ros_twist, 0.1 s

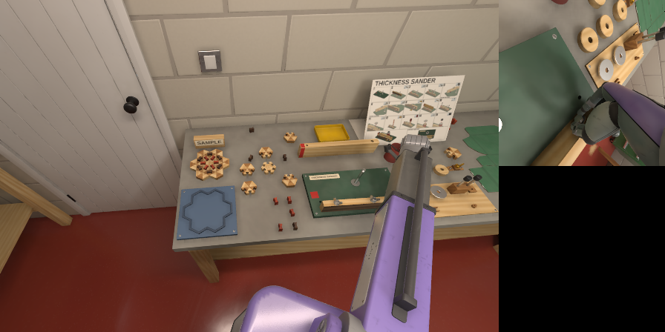R 631 -173 47, -55 28 -79, 32 -80 -51, 0, tips 17 33 123, 17 62 122, 7 34 79, -8 28 69, -18 31 63. Base. Camera 27 196 831, 57 20 -80, 33 -94 0

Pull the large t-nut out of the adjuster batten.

twist: {linear: {x: 0.006, y: 0.006, z: 0.000}, angular: {x: -0.26, y: -0.09, z: 0.00}}
gripper: {position: 0.000}
thumb: {thumb_x: 0.010, thumb_y: -0.010, thumb_z: 0.000}
index: {index_x: 0.000, index_y: 0.000, index_z: 0.000}
middle: {middle_x: 0.000, middle_y: 0.005, middle_z: -0.027}
ring: {ring_x: 0.000, ring_y: 0.000, ring_z: 0.000}
little: {little_x: -0.004, little_y: 0.003, little_z: -0.023}
cmd_vel: {linear: {x: 0.000, y: 0.000}, angular: {z: 0.00}}
